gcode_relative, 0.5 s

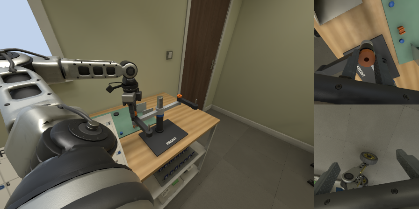R 100 -500 792, 0 0 -100, -87 -50 0, 110. L 241 490 1001, 0 1 -100, 61 79 1, 29. Base. Head 55 30. Camera 91 74 1295, 50 71 -50, 82 -57 0

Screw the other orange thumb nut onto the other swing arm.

T2 G91 G1 X0.8 Y-1.2 Z1.4 A-0.2 B-0.4 C-60.8 S23.7
